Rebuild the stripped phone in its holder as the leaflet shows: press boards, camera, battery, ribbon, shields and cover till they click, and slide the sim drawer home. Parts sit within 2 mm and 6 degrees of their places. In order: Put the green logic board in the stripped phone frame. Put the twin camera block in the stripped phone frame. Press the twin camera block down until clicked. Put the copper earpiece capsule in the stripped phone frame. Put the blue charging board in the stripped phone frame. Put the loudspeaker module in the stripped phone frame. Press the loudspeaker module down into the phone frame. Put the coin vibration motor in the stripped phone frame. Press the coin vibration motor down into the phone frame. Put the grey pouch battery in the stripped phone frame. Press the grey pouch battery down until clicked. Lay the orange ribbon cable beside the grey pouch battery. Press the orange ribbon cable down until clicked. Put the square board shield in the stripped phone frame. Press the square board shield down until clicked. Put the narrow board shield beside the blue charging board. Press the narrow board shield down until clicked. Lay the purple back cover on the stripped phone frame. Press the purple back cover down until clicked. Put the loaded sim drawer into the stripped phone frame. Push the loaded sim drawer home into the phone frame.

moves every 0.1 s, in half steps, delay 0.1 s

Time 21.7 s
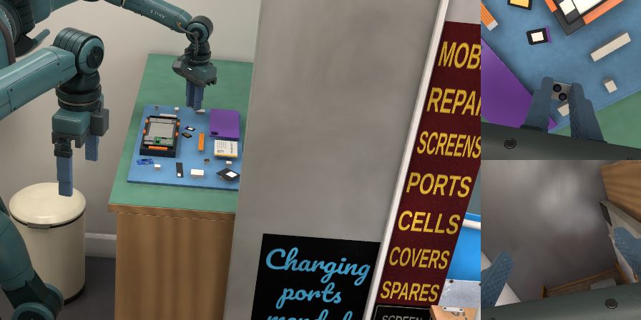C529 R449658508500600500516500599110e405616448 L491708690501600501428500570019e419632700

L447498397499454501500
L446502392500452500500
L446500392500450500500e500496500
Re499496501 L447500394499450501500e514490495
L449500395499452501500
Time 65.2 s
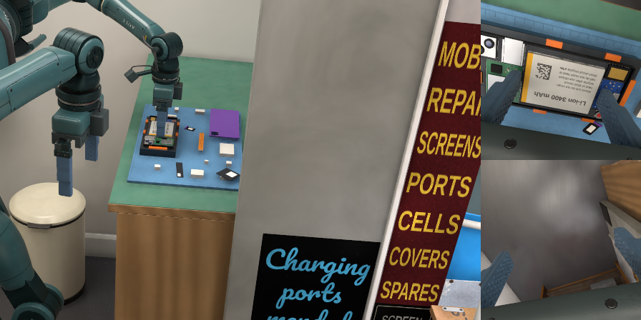C529 R449658508500600500516500599110e405616448 L473711662500600500500500600083e412634702

L500500500500500500467
hold
L500500500
hold
hold
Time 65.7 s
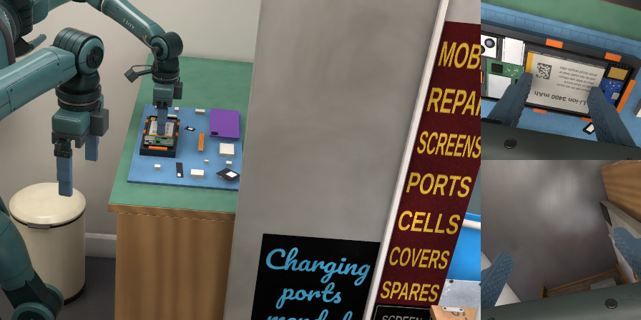C529 R449658508500600500516500599110e405616448 L473711662500600500500500600056e412634703

hold
hold
L500504500
L499508501
L499514501
L500518500
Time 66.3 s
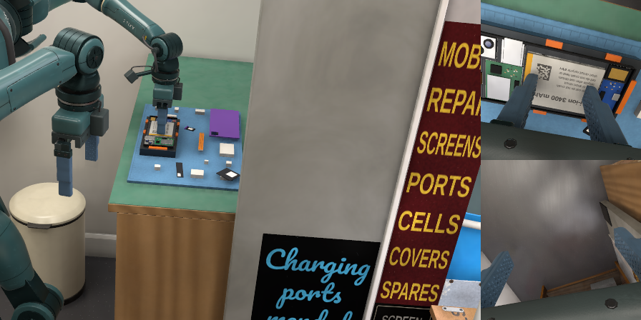C529 R449658508500600500516500599110e405616448 L473712662500600500500500600050e412634702

L500524500
L500528500
L499528501
hold
hold
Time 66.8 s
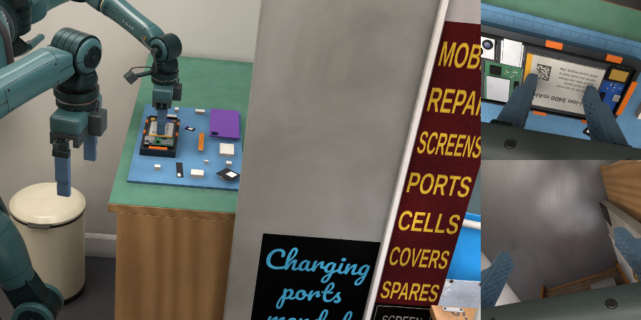C529 R448658507500600500516500599110e405616448 L473712662501600500500500600050e413634702

hold
L500514500
L500498500499498501500
L504480499500490500500
L513464496500478500493
L530472494500450500500
